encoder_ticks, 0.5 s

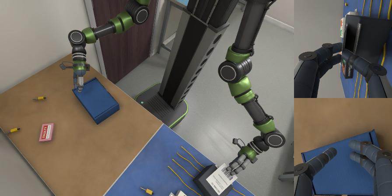R joints 5 11 76 63 -67 75, 635 -138 930, 43 25 -87, -17 -92 -35, 21, tips 0 -20 145, 12 19 147, -12 19 147. L joints 87 10 61 41 -76 -101, 314 628 903, 98 -5 -18, -18 1 -98, 0, tips 0 4 144, 12 -7 146, -12 -6 146. Torso joints 776. Base. Camera 706 397 1620, -39 -34 -85, -76 64 10
2106,2173,2909,2766,1283,2898,21,0,-20,145,12,19,147,-12,19,147,3033,2166,2746,2519,1186,893,0,0,4,144,12,-7,146,-12,-6,146,776,0,0,2048

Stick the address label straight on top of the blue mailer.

2108,2175,2905,2773,1279,2892,21,0,-19,145,12,19,147,-12,18,147,3019,2097,2977,2490,1070,1014,0,0,-21,128,12,15,133,-12,18,133,776,0,0,2048
